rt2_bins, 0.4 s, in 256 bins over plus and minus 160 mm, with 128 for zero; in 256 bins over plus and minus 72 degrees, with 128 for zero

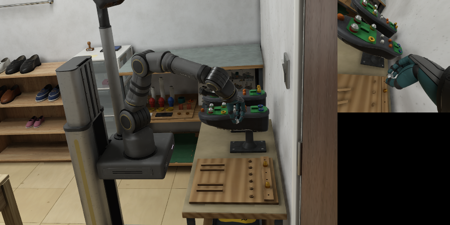R 475 -116 197, 1 -1 -100, 60 80 0, 11, tips 13 26 104, 21 50 105, 5 50 105. Base. Camera 515 -1448 790, -20 90 -38, 98 17 -11

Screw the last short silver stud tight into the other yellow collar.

0 100 189 145 128 128 173 255 128 128 128 128 128 128 128 128 128 128 128 128
